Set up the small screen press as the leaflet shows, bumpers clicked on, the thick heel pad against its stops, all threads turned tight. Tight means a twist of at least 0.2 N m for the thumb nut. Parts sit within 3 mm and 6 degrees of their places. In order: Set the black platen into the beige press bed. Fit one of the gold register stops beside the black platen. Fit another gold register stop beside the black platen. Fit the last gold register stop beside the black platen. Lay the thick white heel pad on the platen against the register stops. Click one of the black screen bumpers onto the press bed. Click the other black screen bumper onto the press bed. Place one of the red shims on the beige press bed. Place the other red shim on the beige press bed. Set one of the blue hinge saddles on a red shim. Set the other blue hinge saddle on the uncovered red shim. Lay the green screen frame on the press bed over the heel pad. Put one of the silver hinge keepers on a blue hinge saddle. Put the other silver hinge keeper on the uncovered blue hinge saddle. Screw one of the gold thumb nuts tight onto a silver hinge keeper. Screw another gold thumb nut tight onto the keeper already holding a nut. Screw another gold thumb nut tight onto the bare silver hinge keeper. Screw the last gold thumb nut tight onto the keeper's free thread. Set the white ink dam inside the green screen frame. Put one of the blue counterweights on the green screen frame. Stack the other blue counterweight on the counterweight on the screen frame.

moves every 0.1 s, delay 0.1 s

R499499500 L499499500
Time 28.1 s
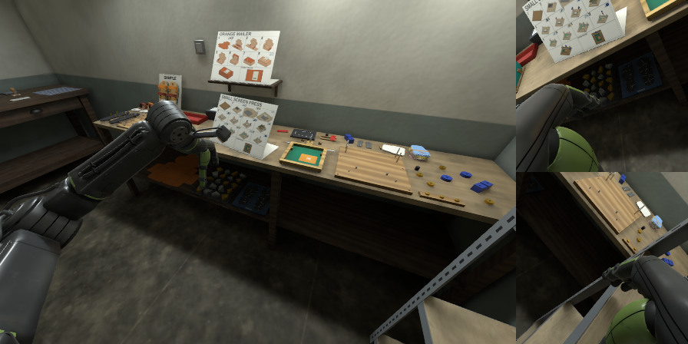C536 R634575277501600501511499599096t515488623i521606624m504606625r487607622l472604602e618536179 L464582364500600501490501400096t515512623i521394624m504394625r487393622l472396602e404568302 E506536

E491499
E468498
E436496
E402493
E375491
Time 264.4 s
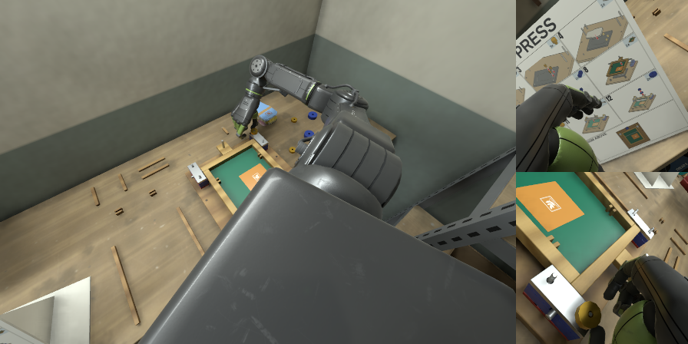C558 R492629376500600501439501420020t516522606i517570607m506544574r490540566l479539559e557578346 L388602197500600500554500416096t515512623i521394624m504394625r487393622l472396602e441594129 E443557

R514500484
R517500498t504502499
R520499516t505503498
R506498519t502501499
R489499511t499500500
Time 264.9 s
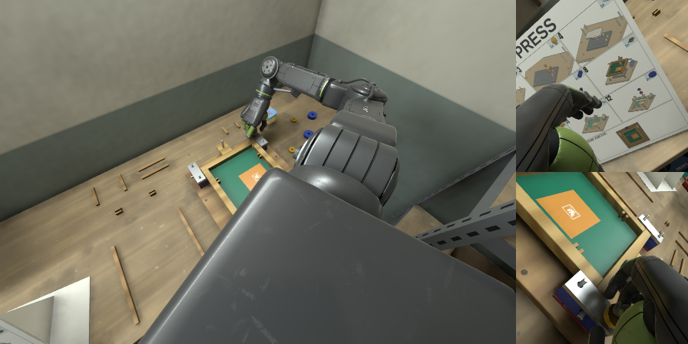C558 R501629377500600501440500420020t517522606i517571607m506544574r490540566l479539559e563574345 L388601197500600500554500416096t515512623i521394624m504394625r487393622l472396602e441594129 E443557

R484499514t499500501
R486499519501500500500
R486499509501494500500i499494499
R490500491500486499500i500493499
R499499484500482500500
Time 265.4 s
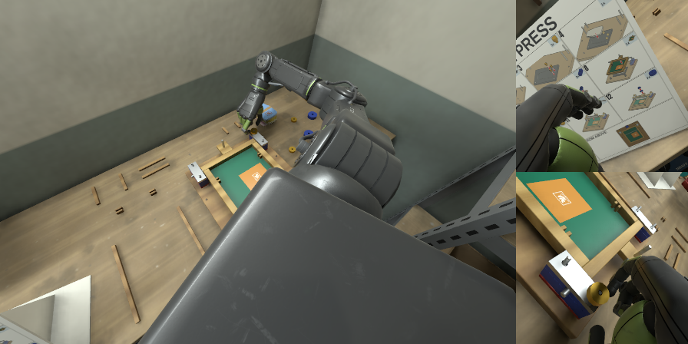C558 R496629382500600501443501418021t517523607i517573608m506544574r490540566l479539559e554578348 L388602198500600500554500416096t515512623i521394624m504394625r487393622l472396602e441594129 E443557

R508498487500482500500i500501500
R508498493500489500500i500501500
R503499498500496500500
hold
hold
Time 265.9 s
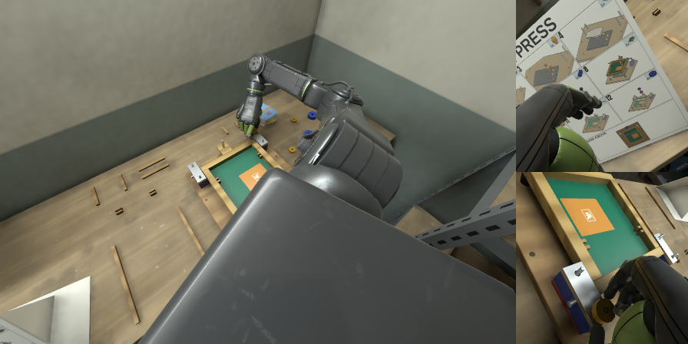C558 R497629377500600501464501407020t517523607i517571608m506544574r490540566l479539559e553578349 L388601197500600500554500416096t515512623i521394624m504394625r487393622l472396602e441594129 E443557

R499499499
Rt501506499i501494500
Rt500509499i500496499
Rt501512496i502490496m500500498r500500498l500500498
Rt500504500i500500501m499500500r499500500l500500501
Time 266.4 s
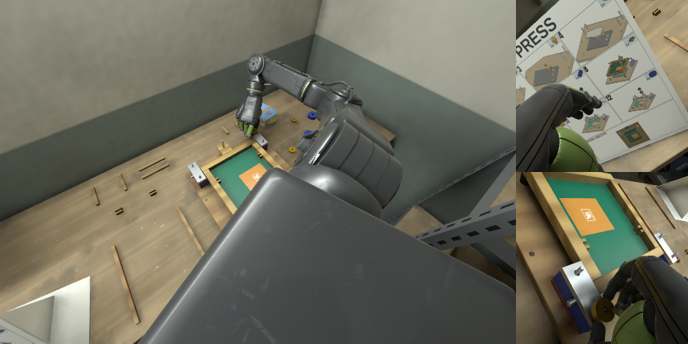C558 R497629377500600501464501407013t517527606i517567607m506544574r490540566l479539559e553578348 L388601197500600500554500416096t515512623i521394624m504394625r487393622l472396602e441594129 E443557

Rt501505497i502491497m500500499r500500499l500500499
Rt502515493i503481491m500500497r500500497l500501498
R500499499500501500500t503523487i505475484l501500497
R500498500500508500500i505477485m500500497r500500497l501500497
R500498500500515500500t504526486i505475485m500500497r500500497l501501498
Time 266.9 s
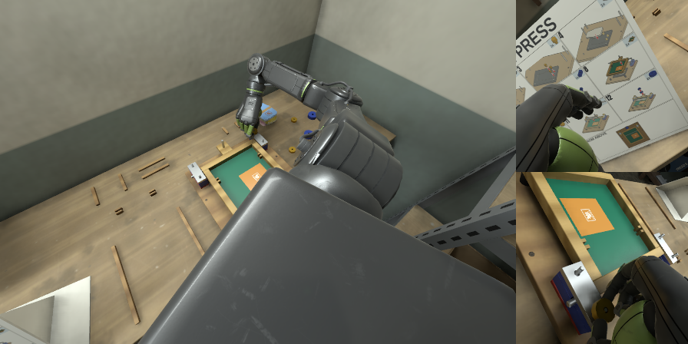C558 R497629377500600500463501407009t517530605i518564607m506544571r490540563l479540557e553578348 L388602197500600500554500416096t515512623i521394624m504394625r487393622l472396602e441594129 E443557

R500498500500519500500i505475485m500500497l500500498
R500498500501518500500m500500497r500500497l500500498
R500499500501513500500t507526485m500500497l500500498
R499499500500508500500e508494499
R499499500500505500500m500500497r500501498l500501498
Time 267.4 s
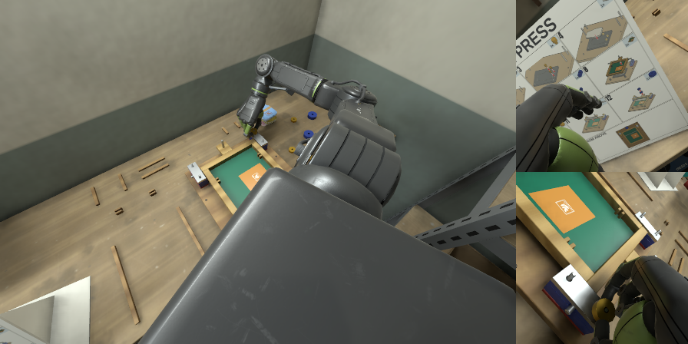C558 R497629377501600501440501420008t514531606i519564607m506544566r490540559l479540553e560576346 L388601197500600500554500416096t515512623i521394624m504394625r487393622l472396602e441594129 E443557

R499499499500504500500
R499499499500504500500
R499499500500504500500t508526484m500501499r499501499l500501499
R499499500500504500500
R500499500500505500500
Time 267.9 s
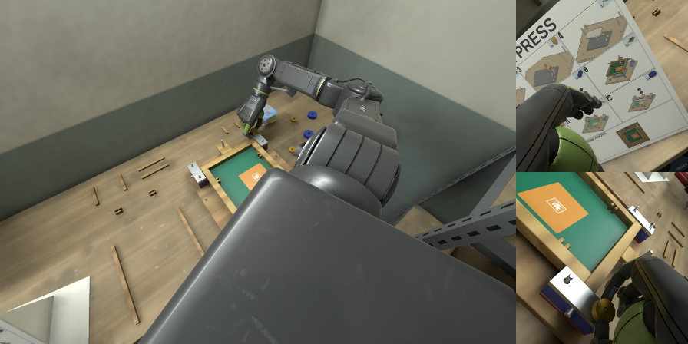C558 R497629377501600501434501425008t515531606i519564607m506544563r490541557l478541551e562574346 L388601197500600500554500416096t515512623i521394624m504394625r487393622l472396602e441594129 E443557

R500499499500505500500r500502499
R499499499500504500500
R499499499500504500500
R499499500500505500500
R500499499500500500500
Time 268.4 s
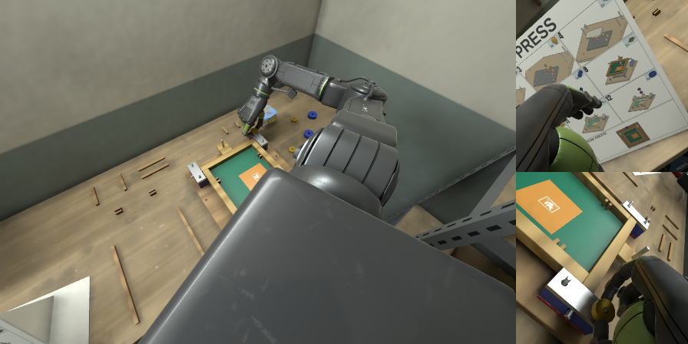C558 R497629377500600501429501429009t515530606i519564607m506545563r490543556l478542551e564573345 L388601197500600500554500416096t515512623i521394624m504394625r487393622l472396602e441594129 E443557

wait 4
Rt507524486i504477486
Rt503512495i501488495
Rt500499500i500499500
Rt500498500i500502500
Rt500496500i500504500
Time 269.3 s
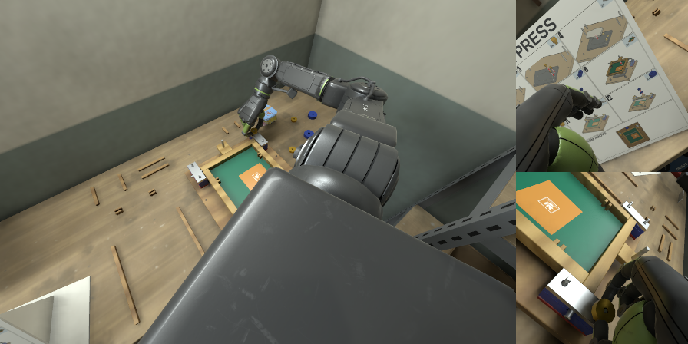C558 R497629377500600500430501429010t515529607i518565608m506545563r490543556l478542551e564573345 L388601197500600500554500416096t515512623i521394624m504394625r487393622l472396602e441594129 E443557

Rt500496500
Rt500497500
Rm500500502r500499501l500499501
Rt501498500i499502500m500499506r500499502
R500492500t501496500i499505500m500498507r500498506l501498505
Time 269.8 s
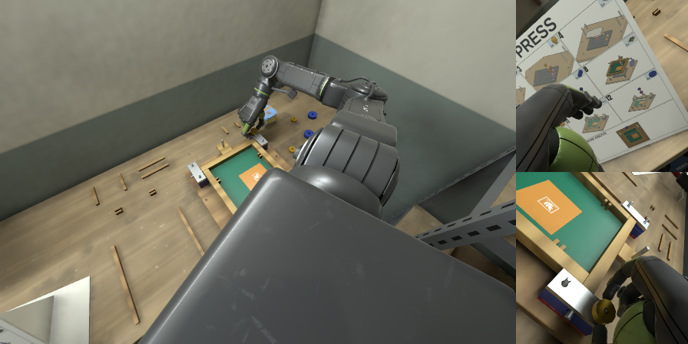C558 R497629377501600500429501429017t515525607i518569608m506545563r490543556l478541551e564573345 L388601197500600500554500416096t515512623i521394624m504394625r487393622l472396602e441594129 E443557

R500483500t501496500m500499507r500499504l501499504
R507477505500506500500m500500505r500499506l501498504
R517476512500515500500t501499500m500501504r500499505l500500504
R527484520500522500500l500500504
R534496525500527500500m500500501l500500502
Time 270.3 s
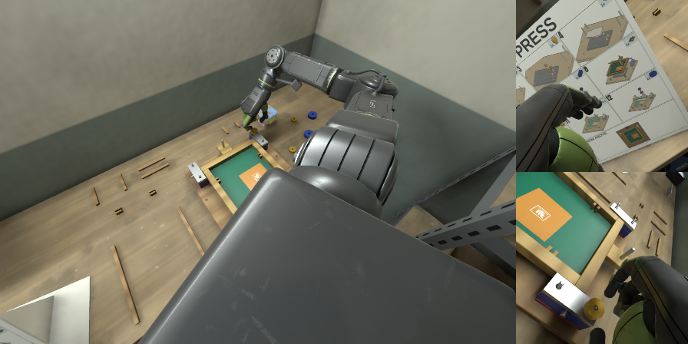C558 R500621380500600501422501437023t516520607i517574608m506543573r490540564l479539557e568568345 L388601197500600500554500416096t515512623i521394624m504394625r487393622l472396602e441594129 E443557

R538505528500529500500r500500501
R539508529501529500500
R539508529501529499500
R538508528500529499500
R537508528500529500500
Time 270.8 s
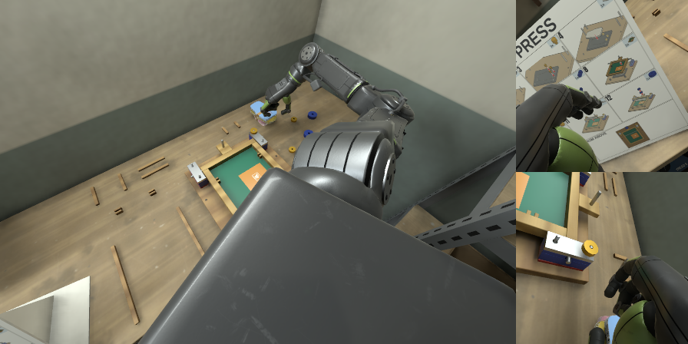C558 R520622394500600500401500484023t516520607i517574608m506544574r490540566l478539559e576576335 L388601197500600500554500416096t515512623i521394624m504394625r487393622l472396602e440594129 E443557

R537509528501528500500e507504491
R533514525501527499500
R528521521501524499500
R517525514501516499500
R506523506
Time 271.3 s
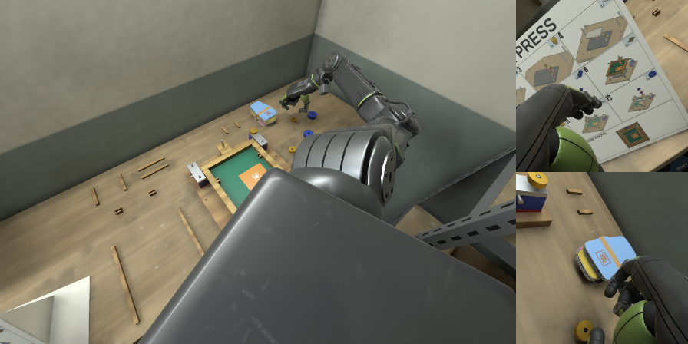C558 R539630408500600500406500534023t516520607i517574608m506544574r490540566l478539559e579580330 L388601197500600500554500416096t515512623i521394624m504394625r487393622l472396602e440594129 E443557

R500515501
R499506500500500500500
hold
hold
hold
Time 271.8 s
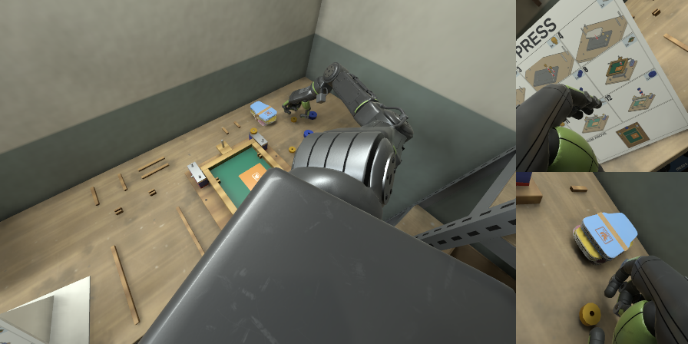C558 R541637410500600500408500539023t516520607i517574608m506544574r490540566l478539559e577582330 L388601197500600500554500416096t515512623i521394624m504394625r487393622l472396602e440594129 E443557

hold
hold
R498498499
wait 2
R499507500
R499514500
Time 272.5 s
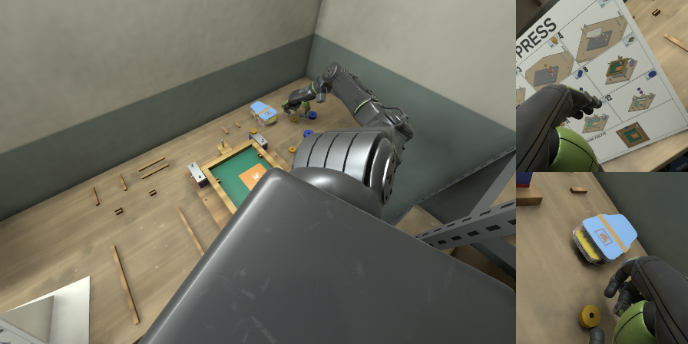C558 R540637410500600500408500539023t516520607i517574608m506544574r490540566l478539559e577582330 L388601197500600500554500416096t515512623i521394624m504394625r487393622l472396602e440594129 E443557

R499517500
R499516499
R499510499
hold
R499499500
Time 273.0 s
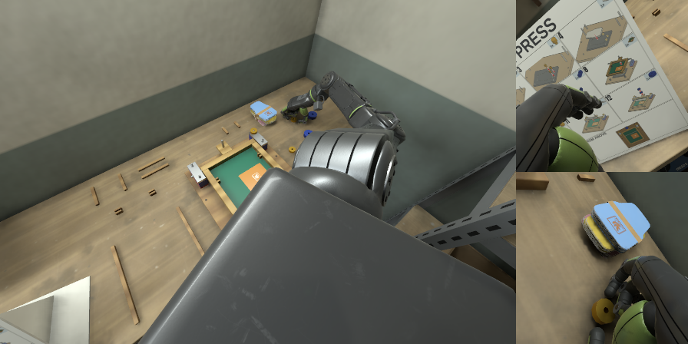C558 R540645410500600500408500539023t516520607i517574608m506544574r490540566l478539559e575585330 L388601197500600500554500416096t515512623i521394624m504394625r487393622l472396602e440594129 E443557

Rt501506500i501494500
Rt501505500i500499500
Rt500504499i500497499m500500499r500500499l501501499
Rt500504498i500495498m500500497r500500497l501500497
Rt500504500i500495500m500500501r500500501l500500501
Rt500501501i500496501r500500501
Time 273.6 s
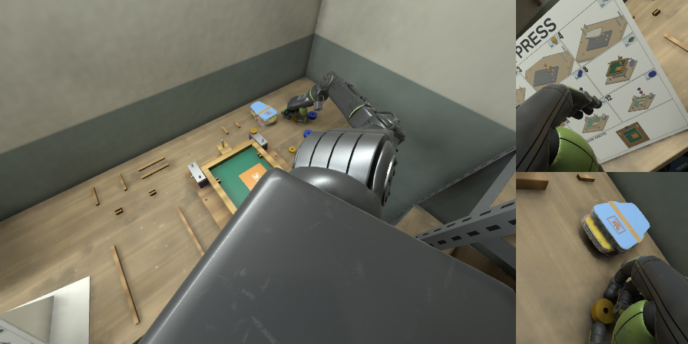C558 R540645410500600500408500539015t517526606i517569607m506544573r490540565l479539558e575585331 L388601197500600500554500416096t515512623i521394624m504394625r487393622l472396602e440594129 E443557

Ri500496501m500500502
Ri500499499
Rt500502498i500498498m500500497r500501498l501501498
Rt501504498i501497498r500500497
Rm500500497r500500497l501500497
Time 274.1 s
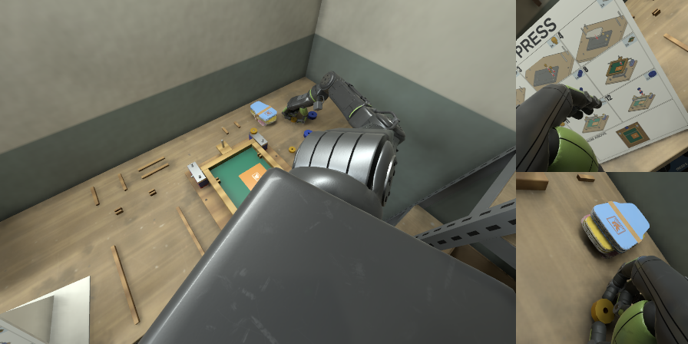C558 R540645410500600500408500539012t517527606i518565607m506543574r490540565l479539559e575585331 L388601197500600500554500416096t515512623i521394624m504394625r487393622l472396602e440594129 E443557

Rt501505499i501495499m500500497r500500497l500500498
Rm500500497r500500497l500500498
Ri501495499m500500497r500500497l500500498
Rt500505498i501494498m500500497r500500497l501501498
R499497499m500500497l500501498
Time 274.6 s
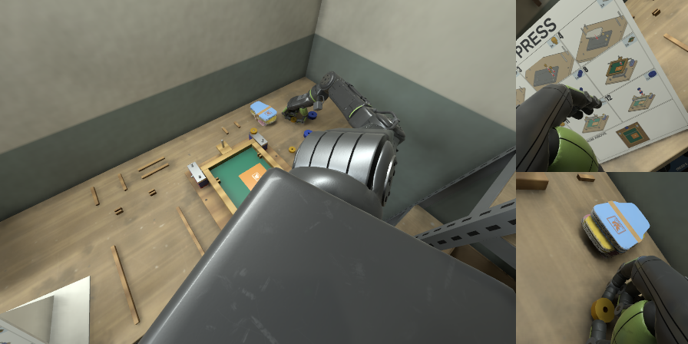C558 R540645410500600500408500539010t518529606i518564607m506544568r490540561l479540555e575585331 L388601197500600500554500416096t515512623i521394624m504394625r487393622l472396602e440594129 E443557

R499489499m500500497r500501497l500501498
R499478499500499500500
R495464495501494500500m500501498l500501498e510485501
R490457488500487500500m500501498r499501499
R481464478500479500500
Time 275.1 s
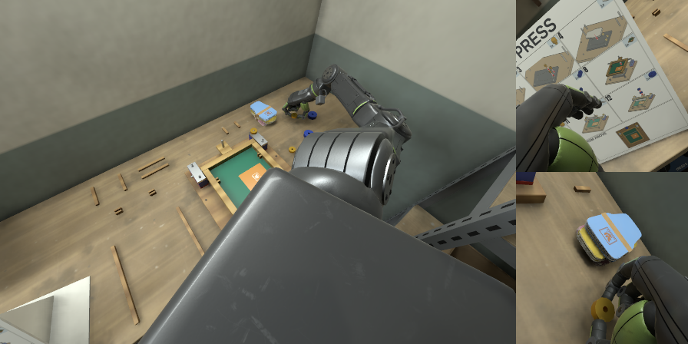C558 R539636409500600501407500536010t518529606i518564608m506544564r490541557l478541552e578582330 L388601197500600500554500416096t515512623i521394624m504394625r487393622l472396602e440594129 E443557

R473477468500472500500
R469486463500469500500r500501499
R469489462499469500500
R468491462499468499500e498492507
R468491462499468500500e497490509
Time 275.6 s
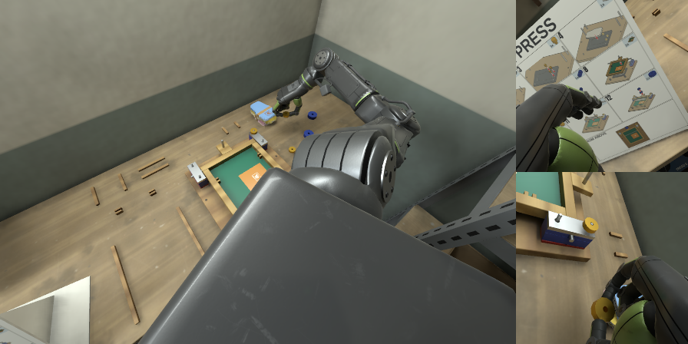C558 R526624393500600501401500488010t518529606i518565608m506545563r490542556l478542551e579579331 L388601197500600500554500416096t515512623i521394624m504394625r487393622l472396602e441594129 E443557

R468491461499469500500e494491511
R468491462499469500500e492490512
R469493463499470500500e490488515
R472497467499472501500e489487515
R481506477499480501500e491490512
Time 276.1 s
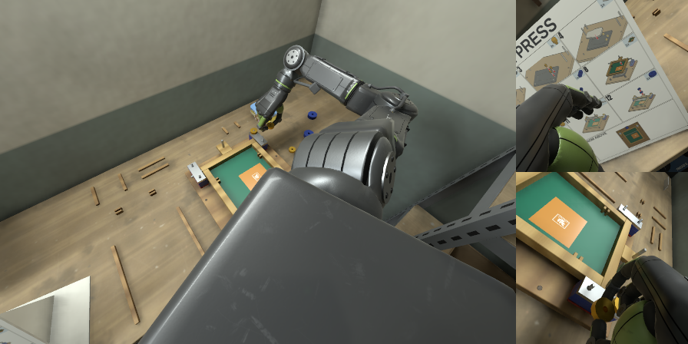C558 R510620373501600501423502436010t518529606i518565608m506545563r490542556l478542551e576573337 L388601197500600500554500416096t515512623i521394624m504394625r487393622l472396602e441594129 E443557

R490512488500488500500
R497510495500495500500
hold
R500500500
hold
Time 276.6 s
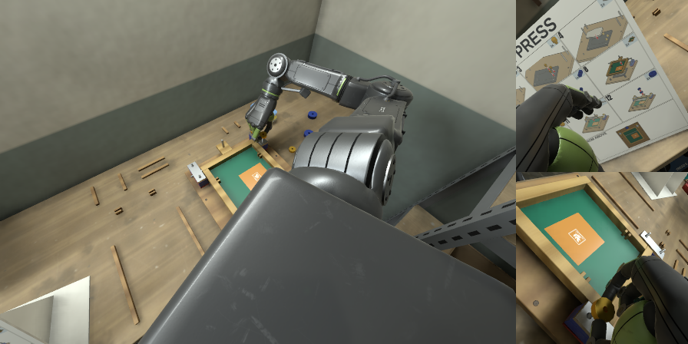C558 R505623366501600501438501421010t518529606i518565608m506545563r490542556l478542551e573570341 L388601197500600500554500416096t515512623i521394624m504394625r487393622l472396602e440593129 E443557

hold
R499500500499500501500
R499502500498500501500
R499503500498500501500
R499502500499500502500
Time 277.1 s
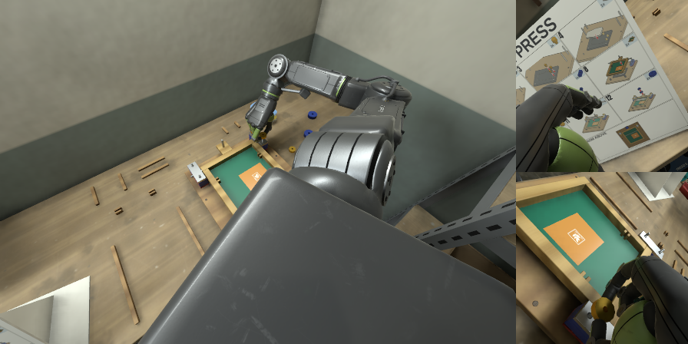C558 R505624367499600499438499421010t518529606i518565608m506545563r490542556l478542551e573570341 L388601197500600500554500416096t515512623i521394624m504394625r487393622l472396602e440593129 E443557

R499503500499500501500
R500503500
R500503500
R500504499
R500504499
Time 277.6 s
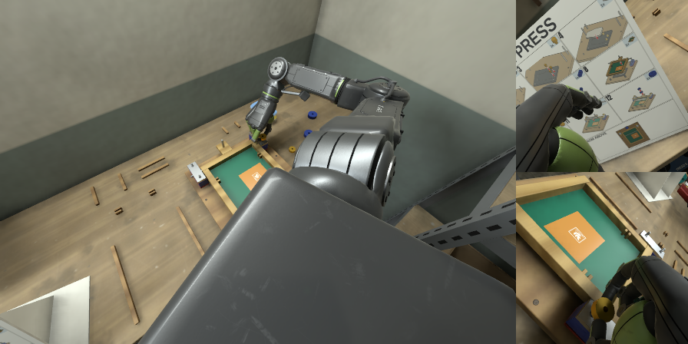C558 R504626367498600498438497421010t518529606i518565608m506545563r490542556l478542551e572570341 L388601197500600500554500416096t515512623i521394624m504394625r487393622l472396602e440593129 E443557

R500503500
R499503500
R499503500
R500502500
R500499500
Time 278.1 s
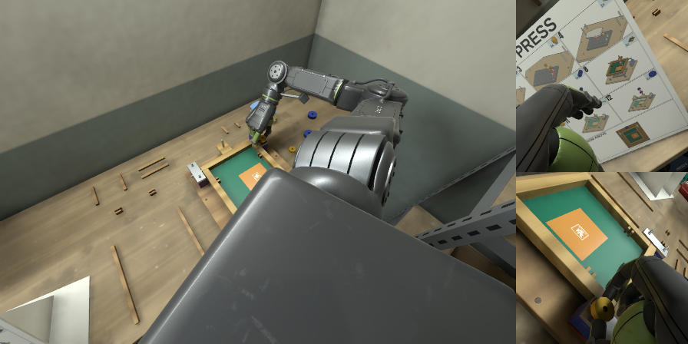C558 R504628367498600498438497421010t518529606i518565608m506545563r490542556l478542551e572571341 L388601197500600500554500416096t515512623i521394624m504394625r487393622l472396602e440593129 E443557

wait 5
Rt499503499i500495498
Rt500501500i500498499
Rt500499500i500501500
Rt500497500i500503500
Rt500495500i500504500
Rt499493501i499506500m500499505r500498503l500500502
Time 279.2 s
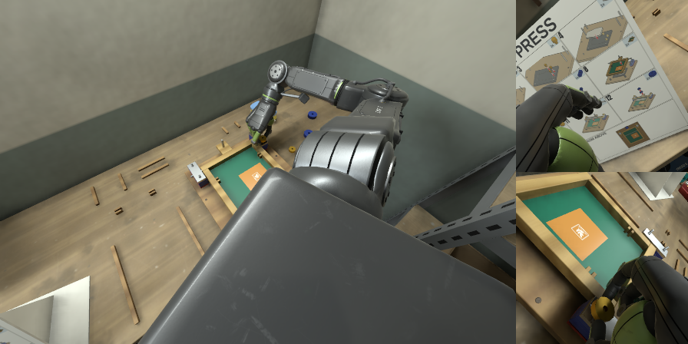C558 R504628367498600498438498421014t518527606i518567608m506545563r490542556l478542551e572571341 L388601197500600500554500416096t515512623i521394624m504394625r487393622l472396602e440593129 E443557

Rt499496500i499504500m500500506r500498506l501498505
Rm500500506r500499505l500499503
Rm500500506r500500503l500498505
R502499502501500500500m500499505r500500502l500499504
R505498506502500499500r500500502l501499503
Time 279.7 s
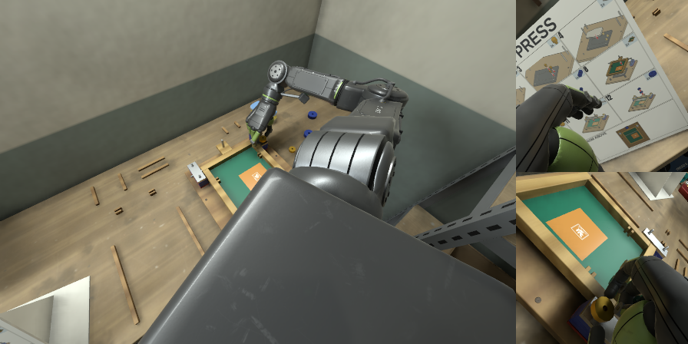C558 R504628367498600498438498421021t517522606i517572608m506544571r490541562l478540557e572571341 L388601197500600500554500416096t515512623i521394624m504394625r487393622l472396602e440593129 E443557

R502498512502500499500m500500502r500500502
R495499515r500500502l501500501
R485499501i501496499r500500502l500500501
R479499481r500500502e498498502
R491500478
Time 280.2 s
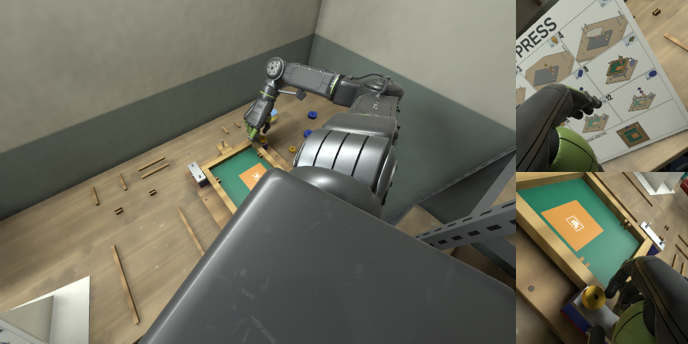C558 R502628369499600500438500421020t517522606i517572608m506544574r490540565l479539560e570569343 L388601197500600500554500416096t515512623i521394624m504394625r487393622l472396602e441593129 E443557

R509500487
R516500487
R515500483t503501500i499501500
R518499496t504503500
R520499516t503504499
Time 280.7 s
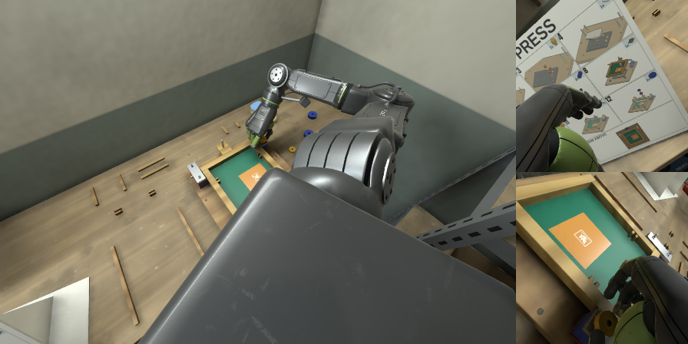C558 R505628361499600500438499421022t516520607i517571607m506544574r490540566l478539560e574572338 L388601197500600500554500416096t515512623i521394624m504394625r487393622l472396602e440593128 E443557

R507499520t501502500
R489500512t499500500e490488513
R483500513
R487500517t499499500i500497500
R484499502
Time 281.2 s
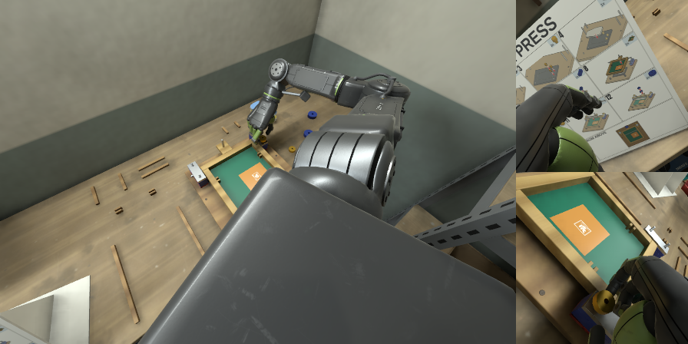C558 R505628370499600500439500421022t517523607i516575608m506544574r490540566l478539560e572569342 L388601198500600500554500416096t515512623i521394624m504394625r487393622l472396602e440593129 E443557

R479499481i500495499
R491499477i500499500e506500496
R509499487
R516499488i500501500
R514500483t504501500
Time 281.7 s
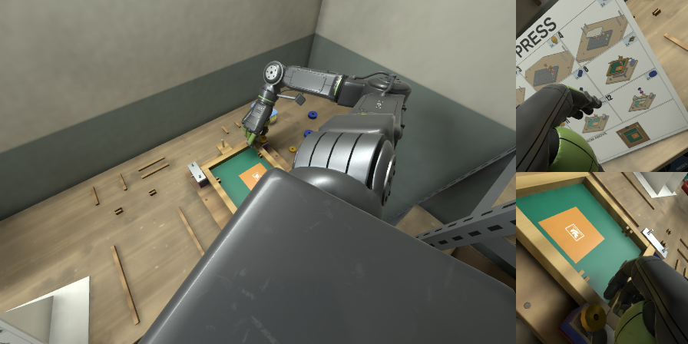C558 R502628365499600501438500421021t513521607i517571608m506544574r490540566l478539560e572568342 L388601197500600500554500416096t515512623i521394624m504394625r487393622l472396602e441593129 E443557

R518500496t505502499
R521499515t504504498
R507498519t501502499
R489499512t499500500e489486514
R483500513
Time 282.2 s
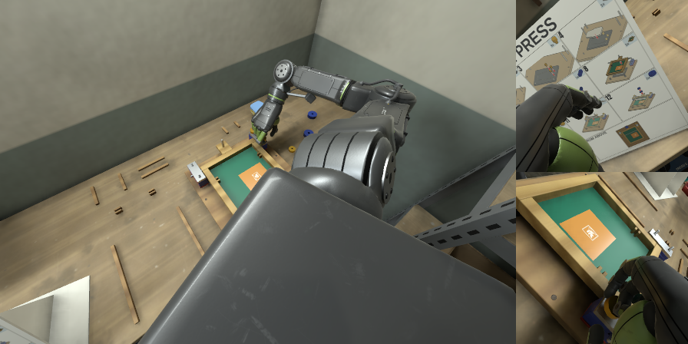C558 R508628368499600500439499421020t518523606i517573608m506544574r490540566l478539560e575571339 L388601198500600500554500416096t515512623i521394624m504394625r487393622l472396602e440593129 E443557

R486500518
R483500502i500496499
R479499481i500496499
R492499478i500499500
R510499487
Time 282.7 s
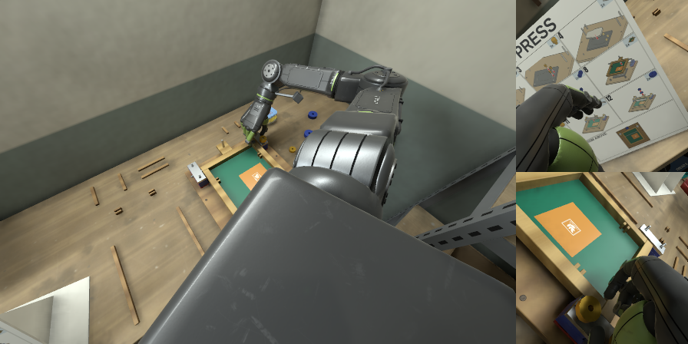C558 R500628366499600500438500421020t517522606i517571607m506544574r490540566l478539560e570565344 L388601197500600500554500416096t515512623i521394624m504394625r487393622l472396602e441593129 E443557

R516500487i500501500e515508486
R514500483
R517500496t505502499
R520499515t503504498
R508499519t501502499
